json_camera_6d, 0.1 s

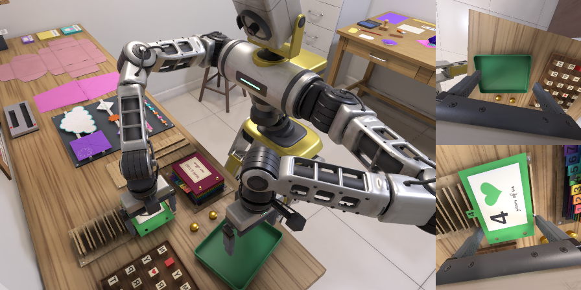R -174 196 774, 2 73 68, 81 -41 42, 110. L 73 193 628, 0 73 68, -81 40 -43, 110. Base. Camera 697, 0 -73 -68
{"right": {"position": [-0.174, 0.196, 0.774], "rotation": [-0.584, -0.544, 0.603, 0.811, -0.411, 0.415], "gripper": 0.110}, "left": {"position": [0.073, 0.193, 0.628], "rotation": [0.591, 0.547, -0.593, -0.806, 0.404, -0.432], "gripper": 0.110}, "base": [0.000, 0.000, 0.000]}

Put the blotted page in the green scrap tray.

{"right": {"position": [-0.174, 0.191, 0.769], "rotation": [-0.584, -0.544, 0.603, 0.811, -0.411, 0.415], "gripper": 0.110}, "left": {"position": [0.073, 0.193, 0.628], "rotation": [0.591, 0.547, -0.593, -0.806, 0.404, -0.432], "gripper": 0.110}, "base": [0.000, 0.000, 0.000]}
